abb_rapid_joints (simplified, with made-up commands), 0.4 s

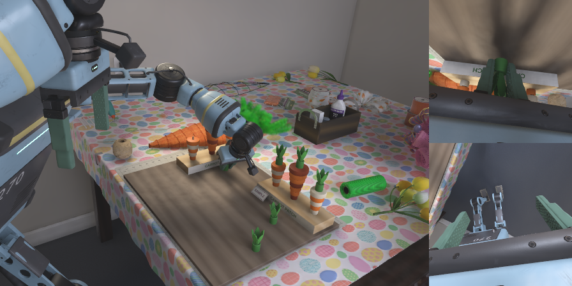R joints 158 43 -81 104 -51 115 -109, 378 -210 454, 0 0 -100, 0 -100 0, 110. L joints 117 40 -112 69 79 -99 -29, 545 443 46, -31 50 -81, -86 -52 1, 20. Torso joints 377. Base. Camera 610 -663 704, -9 88 -46, 99 12 5
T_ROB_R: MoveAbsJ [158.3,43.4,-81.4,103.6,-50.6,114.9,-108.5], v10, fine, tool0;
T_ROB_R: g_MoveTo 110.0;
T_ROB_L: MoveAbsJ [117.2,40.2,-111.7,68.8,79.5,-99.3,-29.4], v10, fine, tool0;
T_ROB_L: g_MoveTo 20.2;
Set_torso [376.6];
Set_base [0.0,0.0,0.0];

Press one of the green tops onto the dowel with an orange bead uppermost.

T_ROB_R: MoveAbsJ [158.2,43.4,-81.4,103.6,-50.6,114.9,-108.5], v10, fine, tool0;
T_ROB_L: MoveAbsJ [124.4,48.3,-113.4,90.8,76.2,-102.2,-29.2], v300, fine, tool0;
T_ROB_L: g_MoveTo 10.9;
Set_base [0.0,-0.1,0.0];
